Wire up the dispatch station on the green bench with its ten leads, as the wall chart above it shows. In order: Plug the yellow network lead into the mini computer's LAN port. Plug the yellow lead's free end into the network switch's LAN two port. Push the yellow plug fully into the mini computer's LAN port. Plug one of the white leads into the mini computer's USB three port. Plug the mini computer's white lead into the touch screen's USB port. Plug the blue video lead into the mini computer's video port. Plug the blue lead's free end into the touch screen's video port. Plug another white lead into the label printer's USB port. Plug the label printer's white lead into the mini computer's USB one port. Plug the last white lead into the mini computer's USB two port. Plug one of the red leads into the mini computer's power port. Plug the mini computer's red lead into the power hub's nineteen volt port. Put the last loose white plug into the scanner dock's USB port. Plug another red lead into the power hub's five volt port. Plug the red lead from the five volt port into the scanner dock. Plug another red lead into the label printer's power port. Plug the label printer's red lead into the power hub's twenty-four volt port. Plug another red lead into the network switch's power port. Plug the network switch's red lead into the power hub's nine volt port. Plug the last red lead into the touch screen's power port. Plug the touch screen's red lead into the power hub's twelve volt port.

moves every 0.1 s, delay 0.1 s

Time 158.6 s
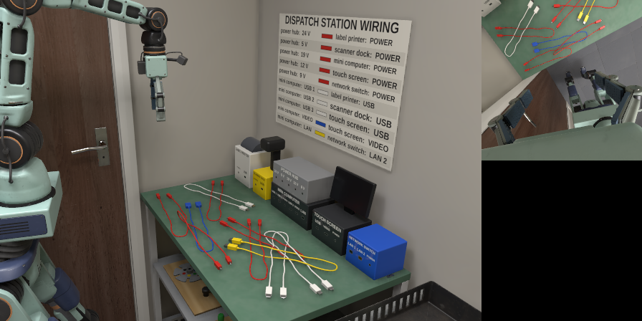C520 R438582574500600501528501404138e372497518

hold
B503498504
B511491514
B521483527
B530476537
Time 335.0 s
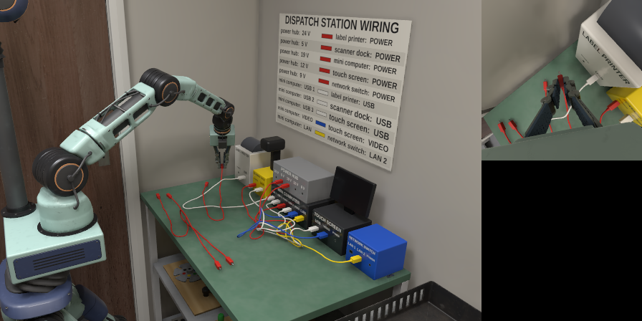C520 R482653661497591542600500508011e442558561

R500492501
hold
hold
hold
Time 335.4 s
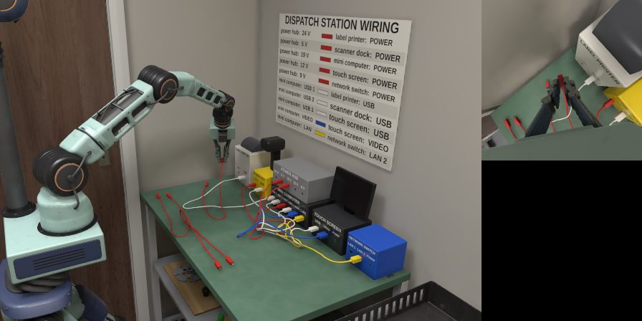C520 R482648661497591542600500508011e442556560

hold
B506500499
B514500498
B517500498
hold
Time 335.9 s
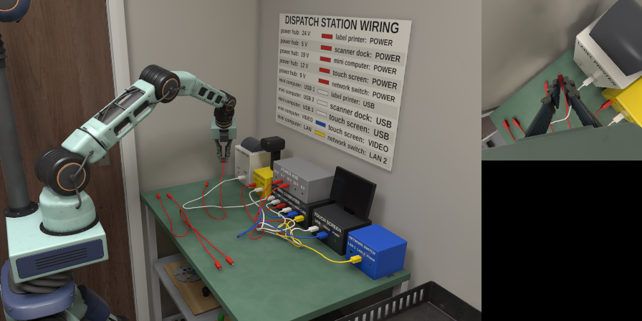C520 R485648662497591542600500507011e444556561

hold
hold
hold
hold
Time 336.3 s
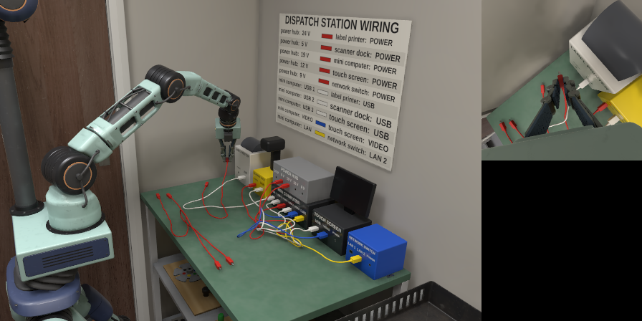C520 R487648663497591542600500507011e446556562

hold
R500501500
R498510503500502500500
R497518505500506500500
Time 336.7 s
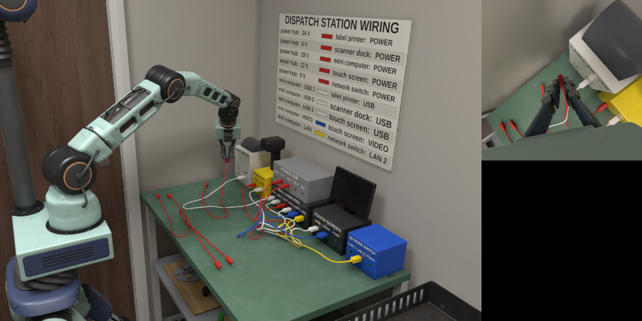C520 R488649663497591542600500507011e446557562

R497518505500519500500
R498511504500532500500
R498506504499539499500
R499506504499541499500
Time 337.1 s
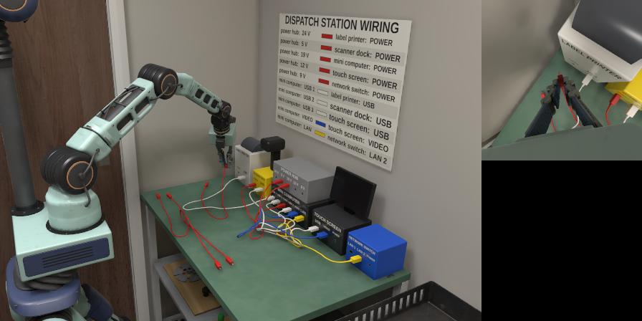C520 R486656665510591541596501473011e440556567

R499506505499541499500
R500507505499540499500
R503510507500535499500
R505515508500528500500
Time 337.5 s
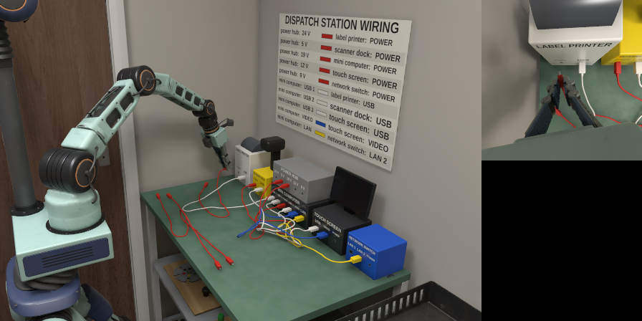C520 R486659667531591527564501423011e422558579

R506517508500515500500
R506517507
R504510504
hold
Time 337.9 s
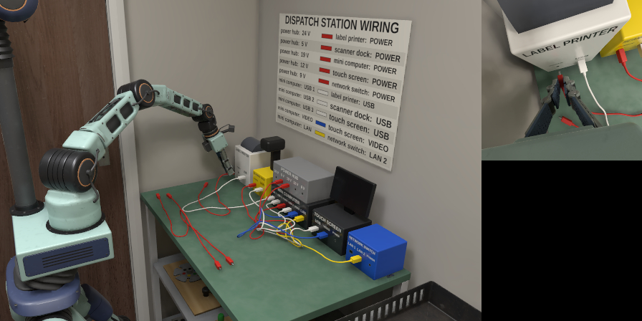C520 R489666670535591520548500412011e419571587

R499499500500500500500
hold
hold
hold
hold
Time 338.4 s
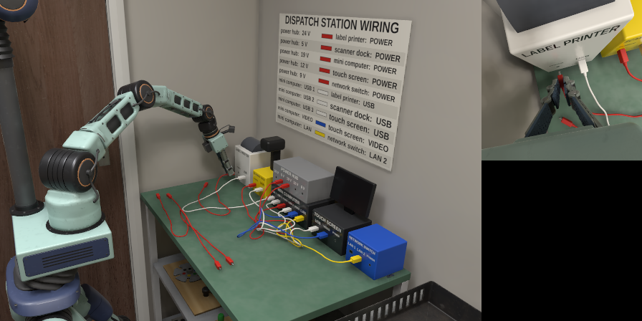C520 R489666670535591520548500412011e419572587

R502500502
R505500503
R506501503
R506500503
R507500504
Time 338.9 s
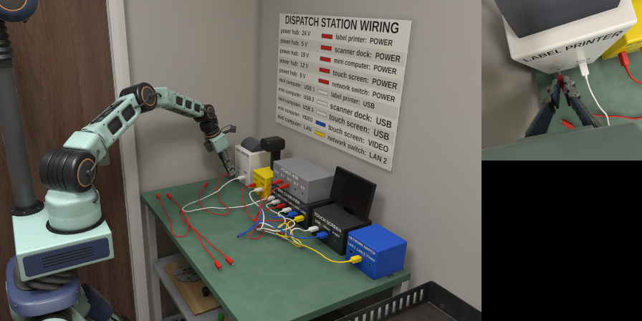C520 R490666671535591520548500412011e420574587

R508500504
R506500504
R504500503501500499500
R503500502
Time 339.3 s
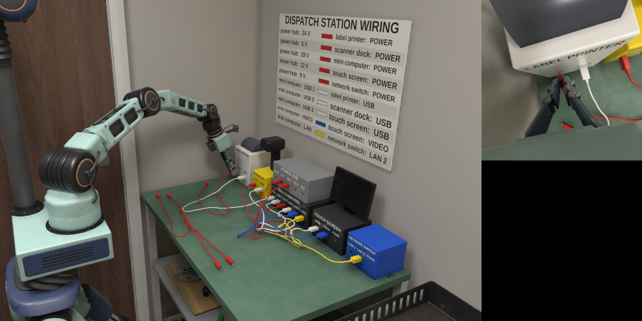C520 R492666672535592519548500412011e423577587

hold
hold
R505500503
R506500504
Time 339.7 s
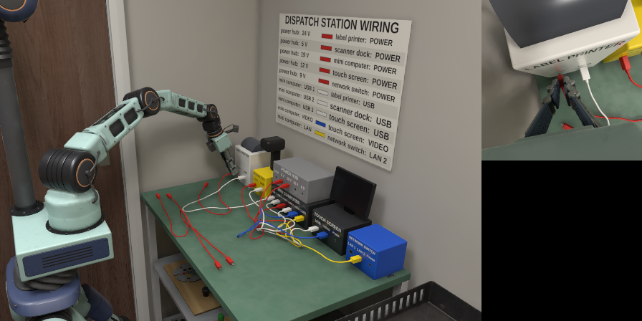C520 R492666672535592519548500412011e423577587

R508500504
R508500504
hold
hold
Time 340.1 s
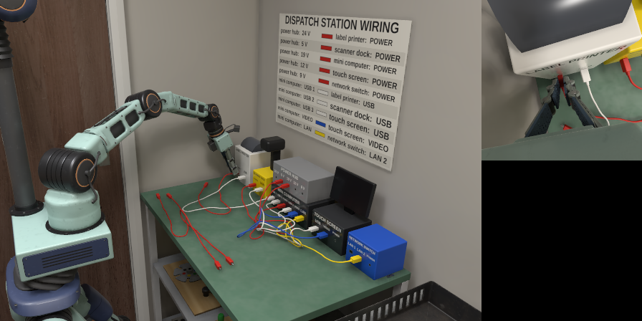C520 R493666673535592519548500412011e424579587

R502500501
R498500499
R498500499
hold
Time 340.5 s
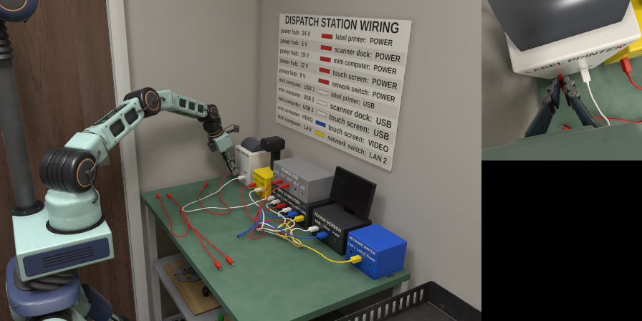C520 R493666673536591520548501412011e423577587

hold
hold
R500500500500500500514
R500500500500500500506
hold
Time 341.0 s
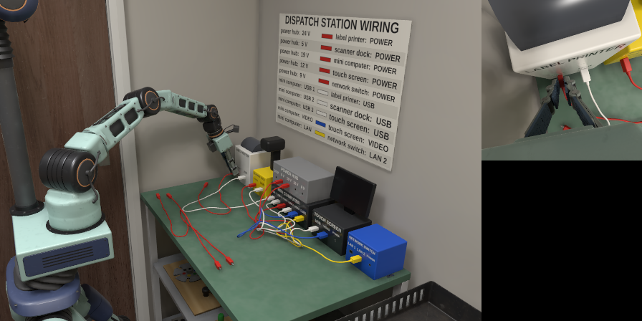C520 R493666673536591521548501412017e423577587

hold
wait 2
R494490497
R487481493500498500504
R480477489500487500500
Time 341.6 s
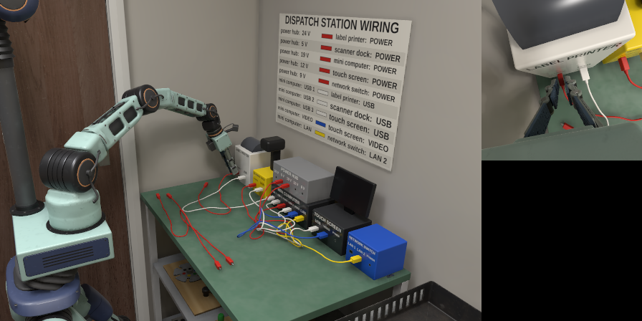C520 R492664672536591521548501412017e422575587

R477481487499474500500
R477487487499467500500
R476494488500465500500
R476500489500464501500
